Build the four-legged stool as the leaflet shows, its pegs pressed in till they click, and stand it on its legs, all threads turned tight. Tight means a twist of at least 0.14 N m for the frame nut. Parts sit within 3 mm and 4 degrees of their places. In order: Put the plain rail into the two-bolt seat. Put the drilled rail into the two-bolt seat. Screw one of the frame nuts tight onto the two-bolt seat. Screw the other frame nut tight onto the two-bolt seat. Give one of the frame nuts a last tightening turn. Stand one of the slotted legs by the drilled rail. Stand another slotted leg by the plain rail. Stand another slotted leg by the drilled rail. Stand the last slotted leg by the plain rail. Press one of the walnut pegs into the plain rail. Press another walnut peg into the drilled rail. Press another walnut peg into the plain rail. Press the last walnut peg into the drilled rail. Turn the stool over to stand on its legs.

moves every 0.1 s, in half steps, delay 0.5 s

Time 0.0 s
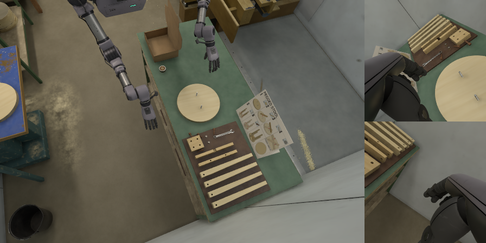C566 R466825399499600500536500407096t515488623i526605624m505606625r484606622l460602603e403771483 L559805500500600500464500593096t515512623i526395624m505394625r484394622l460398603e541733601

hold
R479502490494502503500 L501518496496502499500t500497501i500503501m500504500r500504500l501503501
R444506474487508507500 L500548489492506497500t500493501i499507501m500507500r501507500l501505503
R417510463484512510500 L493572484490512496500t500490501i499510501m500510500r501510500l502507503
R407510456481512512500 L493588476489516491500t500489500i499510500m500511500r501510500l501506503
R407512456479512512500 L495580474489514491500t500490500i499510500m500511500r501511500l501505502
R402512456479512512500 L493550484493508496500t500490500i499510500m500511500r501511500l501506502
R402510459479512515500 Lt500489500i499510500m500511500r501511500l502508502
R406502466474510522500 Lt500488500i499510500m500511500r501511500l502509501
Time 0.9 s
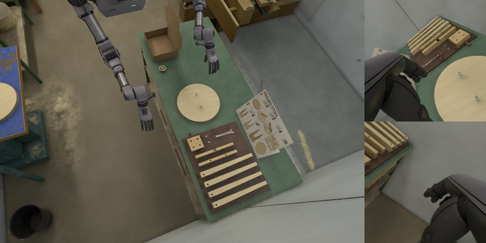C566 R457826395496600494532495405096t515488623i526605624m505606625r484606622l460602603e400773484 L560812498501600496467504594092t515507624i525400626m505399625r484399622l461402605e535745602

R401496476470506529500 Lt500489500i499511500m500511500r501511500l502510501
R397486489467502538500 Lt500490500i499511500m500510500r501510500l502510500
R402478500467498543500 Lt500497500i500505500m500505500r500505500l501506500
R414470514467496552500 Lt500498500i500504500m500504500r500503500l501505500
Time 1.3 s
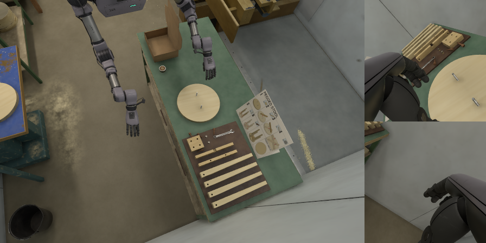C566 R436828385485597479524483405096t515488623i526605624m505606625r484606622l460602603e390777485 L558825494505599489475511596066t515494624i524413626m505413625r486413622l463410608e519765596

R423462524467494557500 Lt500497500l501504500
R434458536468492559500 Li500504499l501504500
R440454542469490560500 Lt500501500i500500499l500501500
R447452546472490560500 Lt500499500i500499500l500501500
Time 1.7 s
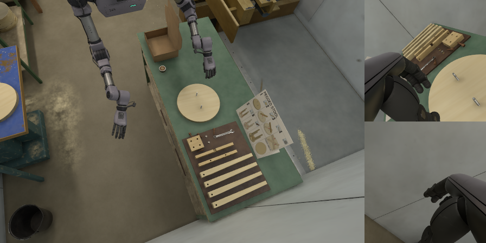C566 R413826379463583459527468409096t515488623i526605624m505606625r484606622l460602603e381781490 L559825494505599489475511596039t515481624i523427626m505426625r487426622l466422609e519765596

R453450549475492560500
R454448553478492560500
R455446554479492562500
R457444556481494563500
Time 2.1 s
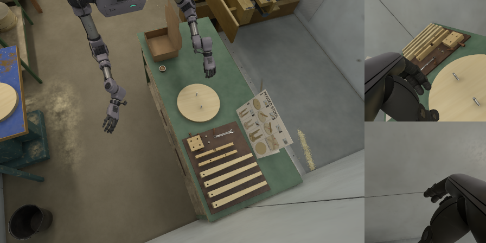C566 R395816385438549439548462421096t515488623i526605624m505606625r484606622l460602603e376786504 L559825494505599490475511596034t515478624i523430625m505429625r487428622l467427609e519765596

R461440557481494563500
R464438560482496565500
R467438560483498563500
R469436563483500563500
